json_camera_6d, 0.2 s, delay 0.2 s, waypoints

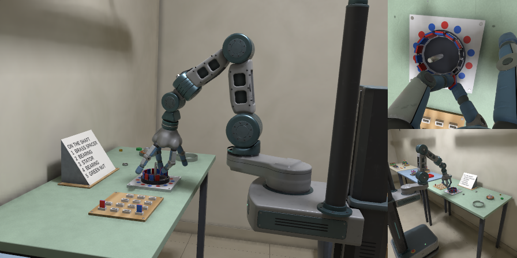R -116 144 1394, -18 93 31, 62 35 -70, 2, tips 0 -10 158, 106 0 152, 0 11 158, -105 0 152. Base. Camera 456, 5 -99 -16
{"arm": {"position": [-0.116, 0.144, 1.394], "rotation": [0.768, -0.070, 0.637, 0.616, 0.353, -0.704], "gripper": 0.002, "thumb": [0.000, -0.010, 0.158], "index": [0.106, 0.000, 0.152], "middle": [0.000, 0.011, 0.158], "ring": [-0.105, 0.000, 0.152]}, "base": [0.000, 0.000, 0.000]}

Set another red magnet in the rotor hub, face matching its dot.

{"arm": {"position": [-0.114, 0.155, 1.403], "rotation": [0.767, -0.072, 0.638, 0.618, 0.354, -0.702], "gripper": 0.000, "thumb": [0.000, -0.004, 0.155], "index": [0.105, 0.000, 0.152], "middle": [0.000, 0.001, 0.153], "ring": [-0.105, 0.000, 0.153]}, "base": [0.001, 0.000, 0.000]}
